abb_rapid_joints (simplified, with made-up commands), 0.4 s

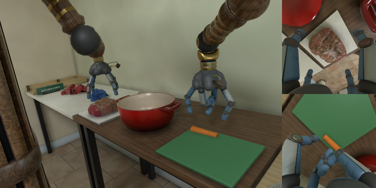R joints 52 53 -113 90 51 -72 -47, 586 -201 105, 0 1 -100, -16 99 1, 125, tips 0 -60 179, -25 0 114, 0 84 179, 6 0 165. L joints -57 32 115 109 -29 -93 39, 441 436 145, 0 0 -100, 23 -97 0, 195, tips 0 110 179, 110 0 179, 0 -110 179, -110 0 179. Torso joints 649. Base. Camera -51 -647 416, 56 79 -26, 79 -60 -11
T_ROB_R: MoveAbsJ [51.8,52.7,-113.0,90.0,50.7,-71.5,-46.5], v10, fine, tool0;
T_ROB_R: g_MoveTo 124.6;
T_ROB_R: Set_thumb [0.0,-59.8,178.6];
T_ROB_R: Set_index [-25.2,0.0,113.9];
T_ROB_R: Set_middle [0.0,84.5,178.8];
T_ROB_R: Set_ring [6.5,0.0,164.8];
T_ROB_L: MoveAbsJ [-56.6,32.3,114.5,108.7,-29.2,-93.3,39.4], v10, fine, tool0;
T_ROB_L: g_MoveTo 195.4;
T_ROB_L: Set_thumb [0.0,109.7,178.8];
T_ROB_L: Set_index [109.8,0.0,178.8];
T_ROB_L: Set_middle [0.0,-109.8,178.8];
T_ROB_L: Set_ring [-109.8,0.0,178.8];
Set_torso [649.3];
Set_base [0.0,0.0,0.0];

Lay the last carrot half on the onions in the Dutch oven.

T_ROB_R: MoveAbsJ [50.9,50.5,-113.4,85.3,49.0,-68.9,-46.8], v100, fine, tool0;
T_ROB_R: g_MoveTo 125.0;
T_ROB_R: Set_thumb [0.0,-59.1,178.7];
T_ROB_R: Set_index [-25.5,0.0,113.5];
T_ROB_R: Set_middle [0.2,84.3,178.6];
T_ROB_R: Set_ring [6.9,0.0,164.6];
Set_base [0.0,-0.1,0.0];
